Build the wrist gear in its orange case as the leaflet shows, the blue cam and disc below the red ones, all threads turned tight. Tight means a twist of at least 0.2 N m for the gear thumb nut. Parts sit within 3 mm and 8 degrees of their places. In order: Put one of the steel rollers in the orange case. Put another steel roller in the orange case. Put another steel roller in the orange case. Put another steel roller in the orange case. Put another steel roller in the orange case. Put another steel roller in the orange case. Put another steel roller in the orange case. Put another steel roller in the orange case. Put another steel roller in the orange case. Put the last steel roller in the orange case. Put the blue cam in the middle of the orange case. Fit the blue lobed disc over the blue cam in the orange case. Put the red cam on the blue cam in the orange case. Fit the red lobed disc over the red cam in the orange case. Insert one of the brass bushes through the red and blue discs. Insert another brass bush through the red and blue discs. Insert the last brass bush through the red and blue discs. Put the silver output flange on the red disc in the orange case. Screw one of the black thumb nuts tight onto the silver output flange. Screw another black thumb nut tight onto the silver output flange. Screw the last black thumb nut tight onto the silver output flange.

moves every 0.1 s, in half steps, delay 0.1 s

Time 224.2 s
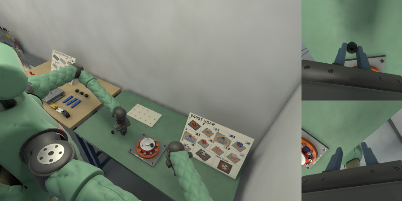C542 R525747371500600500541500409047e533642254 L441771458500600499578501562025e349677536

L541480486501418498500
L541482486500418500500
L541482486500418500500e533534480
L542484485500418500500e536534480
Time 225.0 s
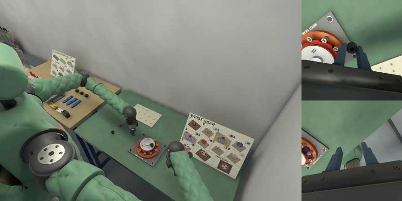C542 R525747371500600500541500409047e533642254 L460764452500600499469501595025e359691528

L541484486503418500500
L539484485501418498500
L541482486500416500500
L541482486500418500500
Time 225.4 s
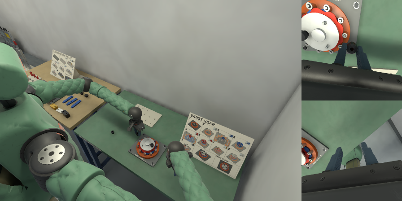C542 R525747371500600500541500409047e533642254 L469761449500600500421500561025e365699522

L542484485500418500500e541532466
L542486485501418498500
L544486486501418498500
L541494486500416500500
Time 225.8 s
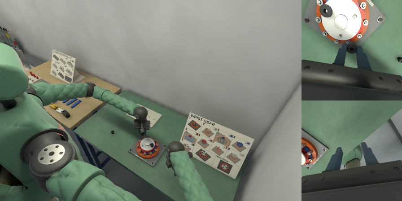C542 R525747371500600500541500409047e533642254 L479758446500600500400500505025e372706516

L538502486500424500500
L526516490500450500500
L512524497501476498500
L500518500
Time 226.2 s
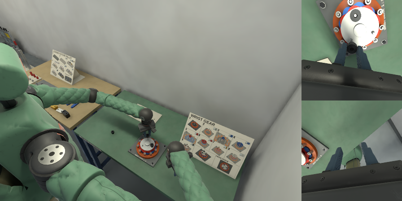C542 R525747371500600500541500409047e533642254 L486761444500600499408500461025e377715507

hold
hold
hold
L498498499
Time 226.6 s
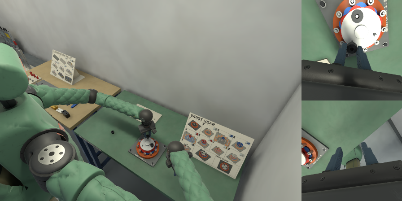C542 R525747371500600500541500409047e533642254 L486762444501600500408500460025e376716506

L497502500
L496506502
L496510502
L496510502
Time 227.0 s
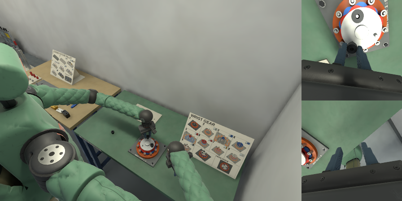C542 R525747370500600500541500409047e533642254 L486764444500600500408500460025e376716506

L497508500
L497508500
L497510498
L496506499
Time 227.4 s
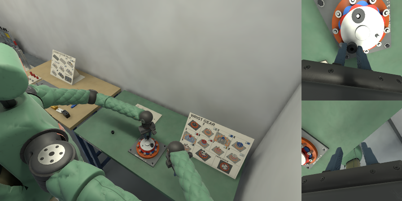C542 R525747371500600500541500409047e533642254 L486766444501600500408500460025e376717506

L496502499
hold
hold
L496500499499546502500
L496498499500592503500
